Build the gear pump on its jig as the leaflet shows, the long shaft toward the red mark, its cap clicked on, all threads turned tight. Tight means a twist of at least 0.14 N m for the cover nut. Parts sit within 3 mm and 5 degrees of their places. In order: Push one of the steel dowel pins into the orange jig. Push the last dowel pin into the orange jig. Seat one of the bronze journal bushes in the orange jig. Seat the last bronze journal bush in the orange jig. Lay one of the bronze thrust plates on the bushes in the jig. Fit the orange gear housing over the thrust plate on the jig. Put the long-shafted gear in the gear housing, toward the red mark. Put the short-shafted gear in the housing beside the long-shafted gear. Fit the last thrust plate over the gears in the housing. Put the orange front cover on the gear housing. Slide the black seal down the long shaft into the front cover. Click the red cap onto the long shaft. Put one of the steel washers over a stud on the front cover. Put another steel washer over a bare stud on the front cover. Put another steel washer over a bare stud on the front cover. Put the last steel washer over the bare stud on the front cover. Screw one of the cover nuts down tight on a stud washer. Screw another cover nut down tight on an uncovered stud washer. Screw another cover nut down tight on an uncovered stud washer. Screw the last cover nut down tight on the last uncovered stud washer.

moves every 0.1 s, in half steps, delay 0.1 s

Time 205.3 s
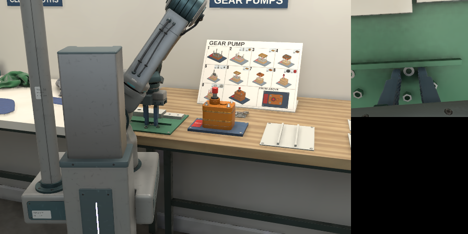C518 R476623606500600500596500472016e507512542

hold
R502492501
R504474500
R513452500
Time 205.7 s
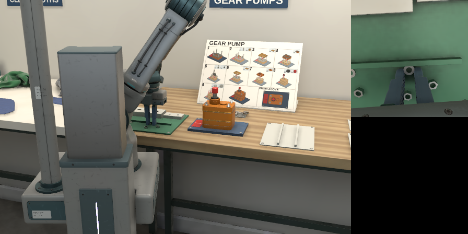C518 R476622606500600499596500472014e507512542

R527434499
R547422498e509506434
R571414496e516516428
R591412494e519520432
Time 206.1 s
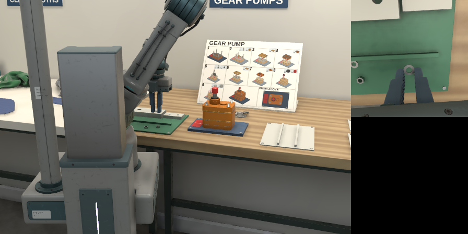C518 R483608606500600500596500472014e507512531

R605418494500502500500e516520441
R613426494e517520455
R619436492e517520468
R623444491498502499500e521520479
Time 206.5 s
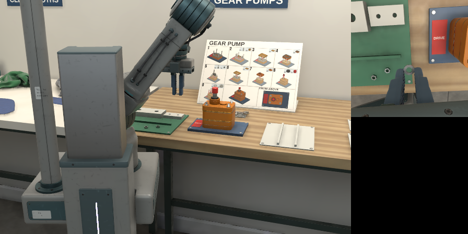C518 R504592605499600500596501471014e511516519

R625454492e522522490
R627466493501504498500e526524497
R628480491e531528504
R619498492e533530509
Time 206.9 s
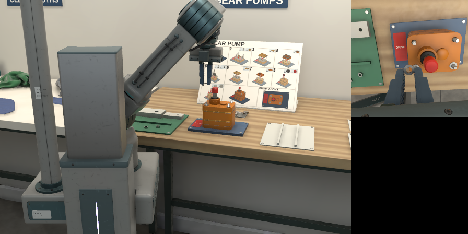C518 R529584604499600500595501469014e516521516

R602520495498502499500e534532512
R574540497
R545556499
R522560499
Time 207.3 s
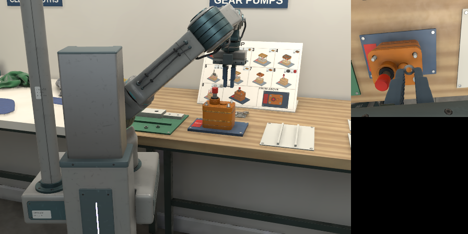C518 R548588603499600500595501468014e523527518

R506550501
R500532500
R500514500
hold
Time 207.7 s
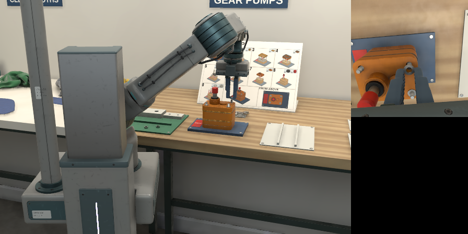C518 R549597603500600500595500468014e526531518

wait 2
R498502499
R499506497
R499508497
R501510498
